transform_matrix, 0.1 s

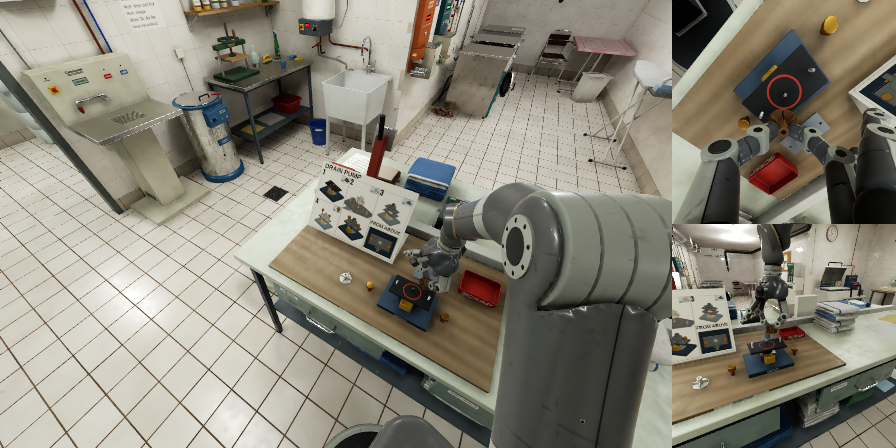R 522 301 165, 3 5 -100, 54 84 6, 9, tips 0 -19 175, 30 109 170, 0 14 178, -30 106 171. Camera -2 213 874, 50 48 -72, 69 -72 0
matrix: -0.840 0.542 0.032 0.522 0.543 0.838 0.052 0.301 0.001 0.060 -0.998 0.165; gripper: 0.009; thumb: 0.000 -0.019 0.175; index: 0.030 0.109 0.170; middle: 0.000 0.014 0.178; ring: -0.030 0.106 0.171

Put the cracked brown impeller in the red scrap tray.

matrix: -0.839 0.543 0.030 0.563 0.543 0.838 0.051 0.270 0.003 0.060 -0.998 0.167; gripper: 0.000; thumb: 0.000 -0.008 0.171; index: 0.030 0.108 0.170; middle: 0.000 -0.002 0.171; ring: -0.030 0.102 0.173
